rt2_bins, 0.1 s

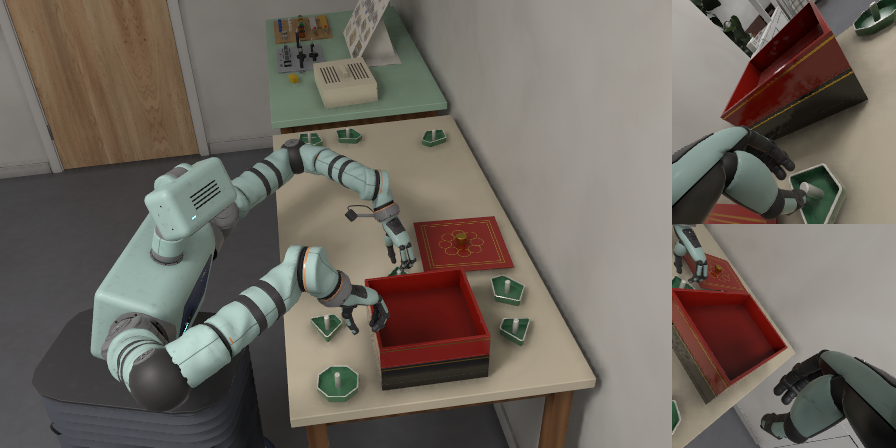R 555 -149 1038, 0 0 -100, 89 47 0, 22, tips 13 22 105, 17 57 105, 3 56 105. L 578 258 865, 0 0 -100, -73 68 0, 22, tips 13 -22 105, 18 -57 106, 3 -57 105. Base. Camera 723 -1070 1924, -18 80 -57, 98 16 -7

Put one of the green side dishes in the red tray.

0 128 128 128 128 128 128 186 128 128 128 128 128 128 128 128 128 128 128 126 128 128 128 184 128 128 128 128 128 128 128 128 128 128 128 128
